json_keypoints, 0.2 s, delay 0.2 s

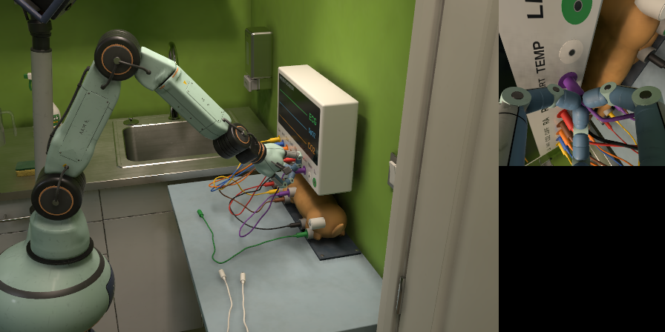R 605 32 202, 77 28 -57, -64 32 -70, 4, tips 0 -10 129, 10 4 131, -9 4 131. Camera 130 -1302 887, 23 88 -43, 97 -25 -1
{"arm": {"points": [512.1, -1.0, 270.8, 612.5, 28.1, 210.7, 597.0, 35.9, 193.5], "thumb": [0.0, -9.9, 129.4], "index": [10.1, 4.3, 131.0], "middle": [-8.9, 3.8, 131.1]}}

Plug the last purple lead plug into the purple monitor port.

{"arm": {"points": [494.9, -0.9, 281.0, 602.2, 24.4, 228.3, 572.7, 39.2, 195.7], "thumb": [0.0, -22.2, 133.5], "index": [18.0, 10.4, 132.6], "middle": [-18.8, 10.7, 132.9]}}
